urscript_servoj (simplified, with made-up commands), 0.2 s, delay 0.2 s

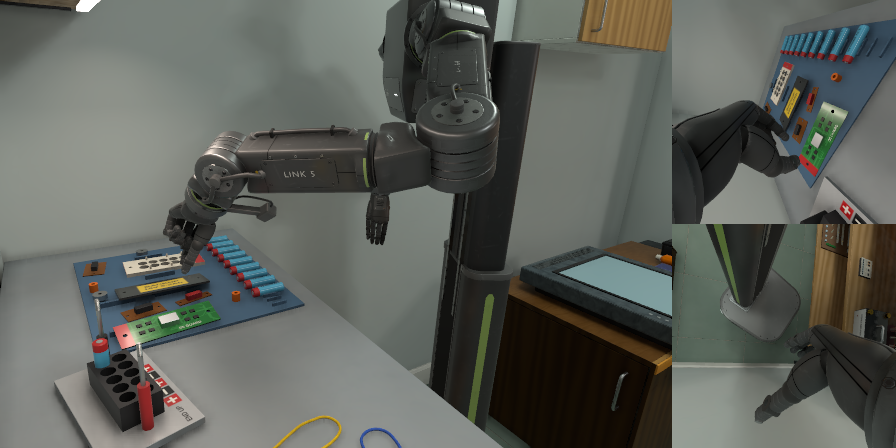R joints -58 10 -3 132 3 -72 -74, 86 -249 864, -5 -60 -80, 10 79 -60, 81, tips 13 -10 103, 18 89 104, 3 90 105, -11 90 102, -24 88 86. L joints 10 62 -22 98 84 -48 -71, 490 348 1001, 36 15 -92, -33 94 3, 13, tips 12 -21 104, 13 -58 106, 5 -36 62, -8 -33 55, -18 -33 50. Torso joints 901. Base. Camera 298 1018 1285, -6 -95 -31, -100 5 3
right: servoj([-1.0104, 0.1798, -0.0463, 2.2978, 0.0515, -1.2553, -1.2991])
right: rq_move(0)
right: set_thumb([0.013, -0.010, 0.103])
right: set_index([0.018, 0.089, 0.104])
right: set_middle([0.003, 0.090, 0.105])
right: set_ring([-0.011, 0.090, 0.102])
right: set_little([-0.024, 0.088, 0.086])
left: servoj([0.1739, 1.0880, -0.3869, 1.7095, 1.4590, -0.8360, -1.2368])
left: rq_move(214)
left: set_thumb([0.012, -0.021, 0.104])
left: set_index([0.013, -0.058, 0.106])
left: set_middle([0.005, -0.036, 0.062])
left: set_ring([-0.008, -0.033, 0.055])
left: set_little([-0.018, -0.033, 0.050])
set_torso([0.901])
set_base([0.000, 0.000, 0.0000])

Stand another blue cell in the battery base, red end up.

right: servoj([-1.0105, 0.1801, -0.0460, 2.2978, 0.0525, -1.2551, -1.2992])
left: servoj([0.2535, 0.9894, -0.4979, 1.7261, 1.4371, -1.0285, -0.9092])
left: rq_move(215)
left: set_index([0.013, -0.057, 0.106])
left: set_middle([0.005, -0.037, 0.062])
left: set_little([-0.018, -0.033, 0.049])
set_base([0.000, 0.000, -0.0004])
